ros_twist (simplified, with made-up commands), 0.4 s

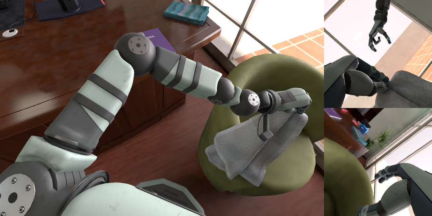R 563 -480 915, 30 23 -93, 74 55 38, 62, tips 13 2 105, 20 77 106, 6 77 105, -8 34 55. L 487 -271 839, 34 -60 -73, -35 64 -69, 0, tips 13 -33 106, 21 -42 106, 6 -43 106, -9 -36 47. Camera 119 21 1236, 50 19 -84, 35 -94 0

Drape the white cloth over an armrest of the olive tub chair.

right_twist: {linear: {x: 0.000, y: 0.000, z: 0.000}, angular: {x: 0.00, y: 0.00, z: 0.00}}
right_gripper: {position: 0.062}
right_thumb: {thumb_x: 0.000, thumb_y: 0.000, thumb_z: 0.000}
right_index: {index_x: 0.000, index_y: 0.000, index_z: 0.000}
right_middle: {middle_x: 0.000, middle_y: 0.000, middle_z: 0.000}
right_ring: {ring_x: 0.000, ring_y: 0.000, ring_z: 0.000}
left_twist: {linear: {x: 0.069, y: -0.076, z: -0.142}, angular: {x: -0.06, y: -0.04, z: 0.05}}
left_gripper: {position: 0.001}
left_thumb: {thumb_x: 0.000, thumb_y: 0.000, thumb_z: 0.000}
left_index: {index_x: 0.000, index_y: 0.000, index_z: 0.000}
left_middle: {middle_x: 0.000, middle_y: 0.000, middle_z: 0.000}
left_ring: {ring_x: 0.000, ring_y: 0.000, ring_z: 0.000}
